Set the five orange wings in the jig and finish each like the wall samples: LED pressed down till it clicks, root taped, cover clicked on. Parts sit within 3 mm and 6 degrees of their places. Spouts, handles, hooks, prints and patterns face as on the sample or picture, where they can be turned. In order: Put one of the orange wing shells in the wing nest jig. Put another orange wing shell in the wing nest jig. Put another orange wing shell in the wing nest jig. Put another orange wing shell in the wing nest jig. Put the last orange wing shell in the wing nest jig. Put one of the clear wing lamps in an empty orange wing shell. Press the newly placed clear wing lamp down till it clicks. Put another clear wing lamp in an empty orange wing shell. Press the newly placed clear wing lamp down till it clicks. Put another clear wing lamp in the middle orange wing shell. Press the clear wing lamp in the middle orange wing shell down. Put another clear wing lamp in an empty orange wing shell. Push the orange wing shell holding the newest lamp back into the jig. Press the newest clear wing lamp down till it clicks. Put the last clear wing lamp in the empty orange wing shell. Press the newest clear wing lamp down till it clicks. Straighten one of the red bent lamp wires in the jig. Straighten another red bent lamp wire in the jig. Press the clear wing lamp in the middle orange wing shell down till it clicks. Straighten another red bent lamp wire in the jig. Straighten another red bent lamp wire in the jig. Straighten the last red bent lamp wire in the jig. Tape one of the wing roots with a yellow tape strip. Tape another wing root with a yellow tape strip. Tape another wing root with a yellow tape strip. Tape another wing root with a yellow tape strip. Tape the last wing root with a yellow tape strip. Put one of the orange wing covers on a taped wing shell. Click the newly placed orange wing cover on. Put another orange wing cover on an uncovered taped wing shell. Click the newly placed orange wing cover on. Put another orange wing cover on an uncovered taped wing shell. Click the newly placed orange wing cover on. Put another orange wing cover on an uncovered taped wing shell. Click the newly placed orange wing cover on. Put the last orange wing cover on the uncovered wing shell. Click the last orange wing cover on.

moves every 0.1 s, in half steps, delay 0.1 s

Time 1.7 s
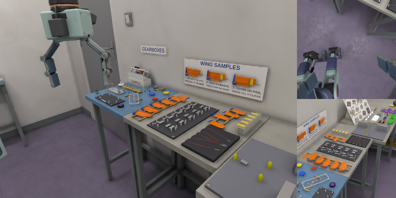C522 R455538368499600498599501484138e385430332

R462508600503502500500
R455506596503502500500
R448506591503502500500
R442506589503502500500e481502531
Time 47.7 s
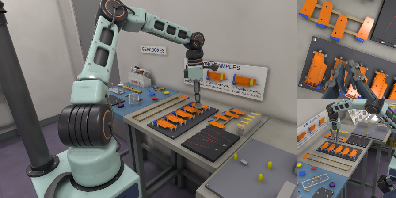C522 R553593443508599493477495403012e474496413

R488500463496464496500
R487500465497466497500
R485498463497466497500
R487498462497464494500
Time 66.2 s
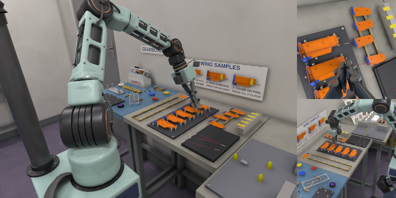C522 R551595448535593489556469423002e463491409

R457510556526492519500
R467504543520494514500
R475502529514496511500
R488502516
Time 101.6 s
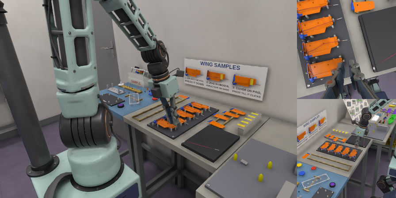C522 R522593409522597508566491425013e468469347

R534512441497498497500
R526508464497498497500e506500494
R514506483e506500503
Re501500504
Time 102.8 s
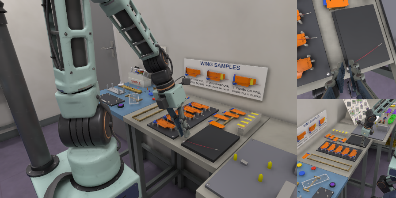C522 R529597395533594496563475426013e468469349

R499512501488502489500
R499512499493502493500
R503512500
R504512499
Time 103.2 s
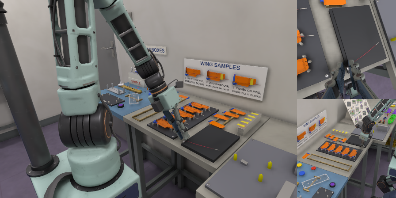C522 R528600395541590486558462428013e467469359

R503508497500500500500
R501502499
hold
R500500500500500500487
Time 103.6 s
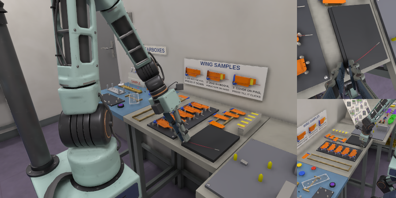C522 R529602395542590486558462428013e467470362

hold
hold
hold
hold
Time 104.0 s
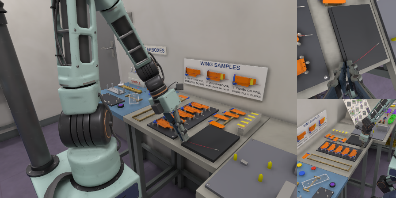C522 R529602395542590486558462428004e467470362

hold
hold
hold
hold
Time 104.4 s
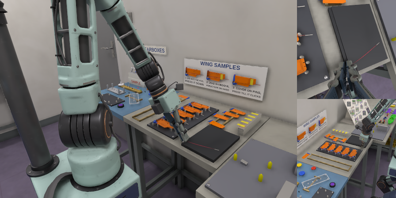C522 R529602395542590486558462428003e467470362

R499496501
R499494501
R499494501
hold
hold
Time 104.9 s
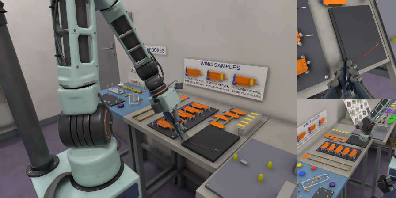C522 R529601395542590486558462428003e467470361

hold
R497488506
R493474516500502500500
R482470541500504500500
R473474568500506500500
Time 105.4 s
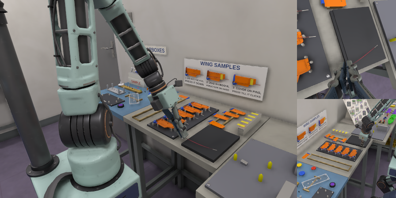C522 R528598396542590486557462427003e467469358

R462480586503508503500
R455488590509506508500
R452504581519498515500
R452518570526494519500
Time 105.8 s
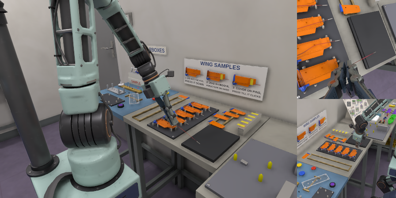C522 R520594413539591486554465424003e465470365

R456516560527494521500
R458510554523492519500
R470504543519494515500
R481502529513496510500
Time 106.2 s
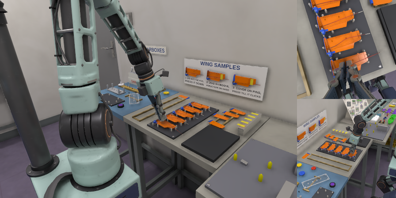C522 R510597427525597504562487422003e465470365

R490500513509498506500
R497500503
R500500500500500500500
hold
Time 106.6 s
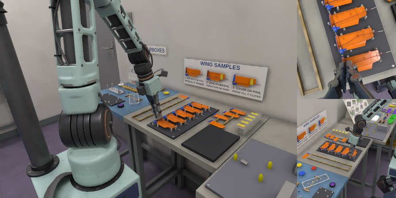C522 R507597431520597511563495423003e465470364

R499502499
R494506500
R493510502
R493510502
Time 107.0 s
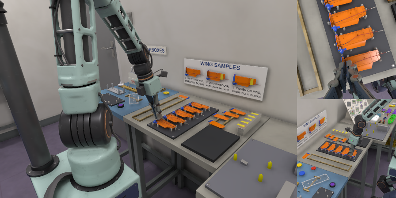C522 R506597431521597510563495423003e465470365

R496508499
hold
hold
hold
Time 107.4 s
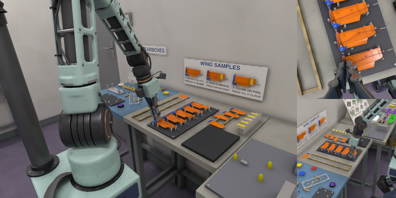C522 R505599431521597510563494423003e465470366

R500500500499502501510
R500500500499500501504
R500500500500500500500
hold
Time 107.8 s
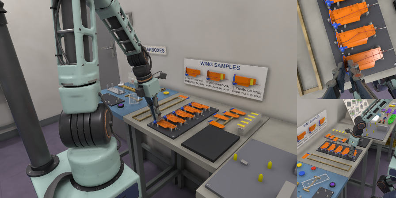C522 R505599431520598509563494423010e465470366

R501498501
R503494503
R501492501
R500496500
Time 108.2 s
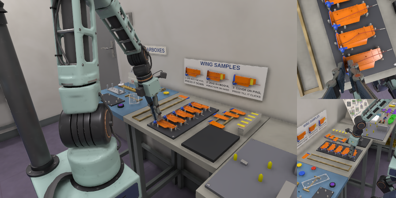C522 R506598431520597510563494422010e465470366

hold
hold
hold
hold
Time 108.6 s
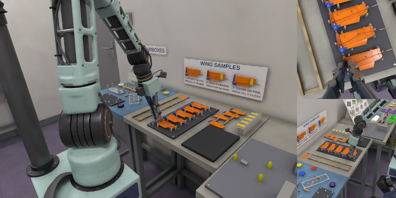C522 R506598431520597510563494422010e465470366

hold
hold
hold
hold
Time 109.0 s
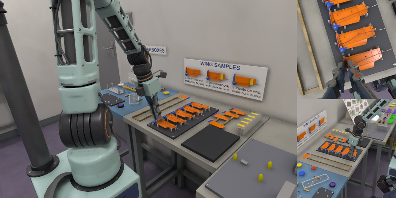C522 R506598431520597510563494422010e465470366

hold
hold
R500500500500498506490
R503500500499494510500
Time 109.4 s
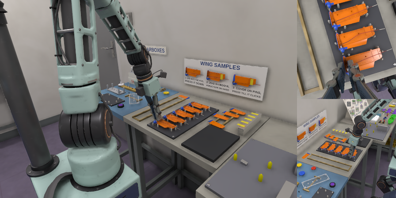C522 R506598431520598510563495423010e465470366

R504502501500494511500
R503502500500494511500
hold
R500500500
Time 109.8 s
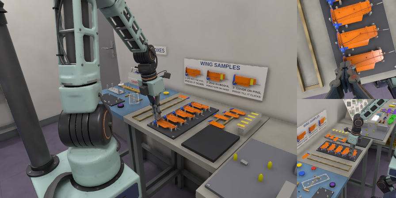C522 R506598431511599510567500425000e466471367

R499504501
R500508500
R499508499
R497506497
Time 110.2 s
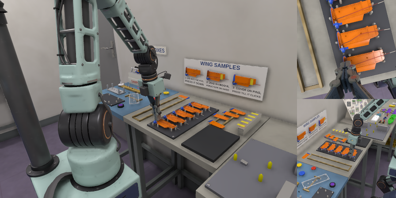C522 R506599431511599510567500425000e466471368

R496506496500498500500
R497508494
R498514493
R503520491
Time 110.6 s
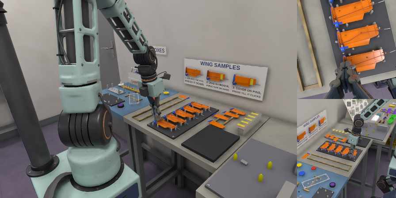C522 R506599431511599511567500426000e466471367

R505528489
R507534487
R507536487
hold
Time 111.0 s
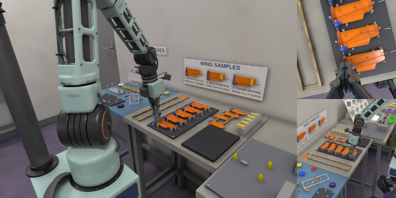C522 R506600431510599512567502426000e467470368

hold
R504526490
R503516494
R503508497
R501500499
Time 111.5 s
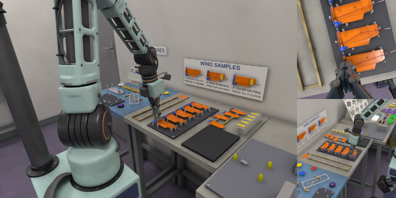C522 R506600431511599511567501426000e467471367

R500496500499500496500
R499494501500502492500
R496492501501502487500
R497494500501502487510
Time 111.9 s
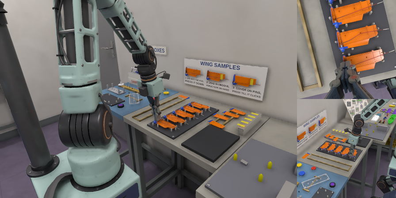C522 R506599431514599510567498426000e466471367

R499496501
hold
hold
hold
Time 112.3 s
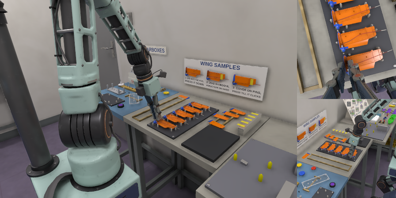C522 R505598431520598510566495425010e465470365

hold
R501488499500496500500
R506476497500492500520
R510480493499482501500
R514490488497472503500
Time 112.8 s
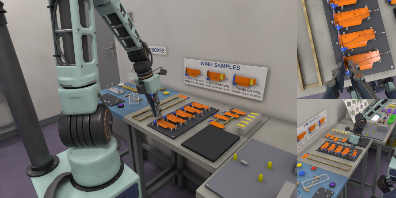C522 R506595431519598511570495428017e465470362

R517498486496468504500
R517500483496466504500
R517502483496464504500
R517502483496464504500
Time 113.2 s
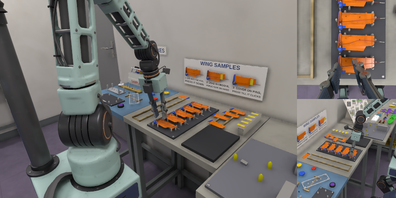C522 R510594427513598513585496448030e466469360

R518502484497464503500
R515500484496464501500
R515500481494464503500
R517502483494464503500
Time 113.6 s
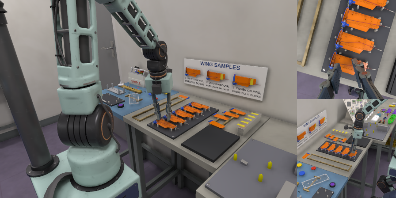C522 R513594424506599512596497473030e467470360

R517502483494464500500
R515502484494464500500
R517502483494464500500
R517502483494464500500
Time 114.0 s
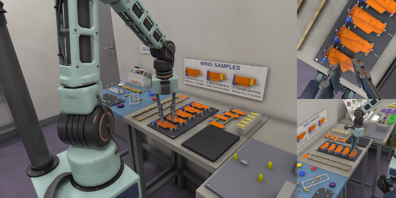C522 R517594420502600510600498500030e469470362

R515502481494464500500
R517502483494464500500
R518500484494464500500
R517500483493464499500
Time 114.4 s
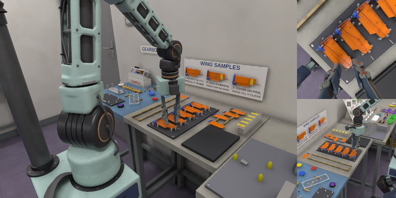C522 R520595416499600506596499528030e470470364

R517502483493464499500e500502514
R517502483496464499500
R515500484496466499500
R515500484494468497500
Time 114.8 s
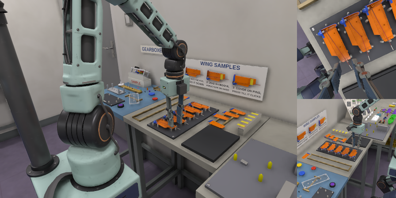C522 R524595413499600502585500553030e471471367

R510502490496476499500
R507502493497484500500
R504500496499492499500
hold
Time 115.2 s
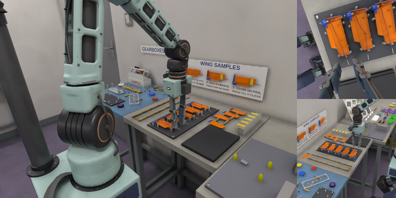C522 R526595411499600499575501566030e472471368

hold
hold
R501512504500500500488
R504524507
R503528506
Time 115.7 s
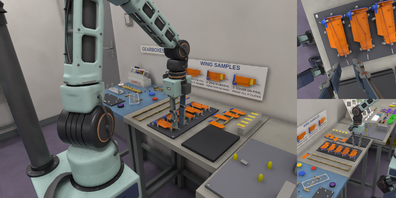C522 R526596411500600499575500566029e472471368

R501524501
R500516500
hold
hold
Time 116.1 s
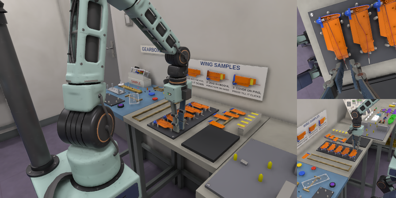C522 R527601412500600499575501566018e474473373

R500498500500500500482
hold
R500500500
hold
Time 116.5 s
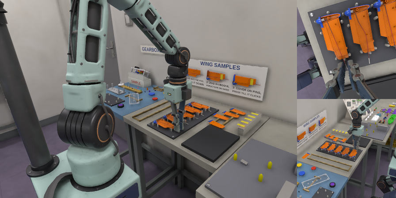C522 R527601412500600499575501566004e474473373

hold
hold
hold
hold
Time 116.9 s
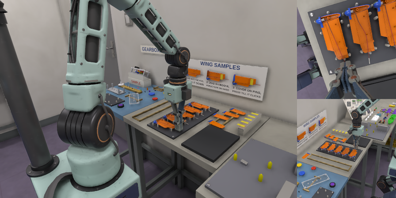C522 R527601412500600499575501566000e474473373

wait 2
R496496493
R490494487
R490498485
R495502485
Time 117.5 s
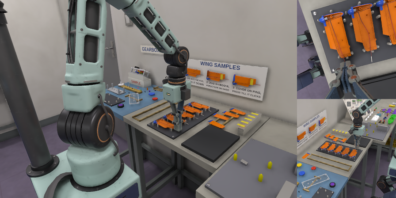C522 R525600410500600499575500566000e474472371

R501504487
R506506491
R503506497
R499502501
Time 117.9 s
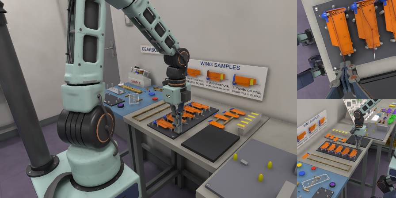C522 R526601408500600499575501566000e473472370

R494500506
R494500506
hold
R499500501
